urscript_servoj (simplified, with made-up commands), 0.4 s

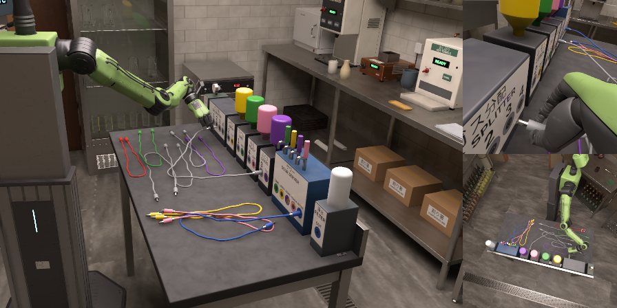R joints 22 46 62 -111 145, 364 -647 83, 7 -40 -91, -97 -25 3, 3, tips 15 34 124, 16 60 126, 7 45 63, -10 43 56. Torso joints 778. Base. Camera -1539 -458 845, 90 -14 -42, -13 -99 4
servoj([0.3876, 0.8036, 1.0818, -1.9325, 2.5247])
rq_move(246)
set_thumb([0.015, 0.034, 0.124])
set_index([0.016, 0.060, 0.126])
set_middle([0.007, 0.045, 0.063])
set_ring([-0.010, 0.043, 0.056])
set_torso([0.778])
set_base([0.000, 0.000, 0.0000])

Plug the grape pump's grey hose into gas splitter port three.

servoj([0.4636, 0.7836, 0.9825, -1.9349, 2.4898])
rq_move(254)
set_thumb([0.017, 0.042, 0.122])
set_index([0.017, 0.051, 0.123])
set_base([0.000, 0.000, 0.0001])
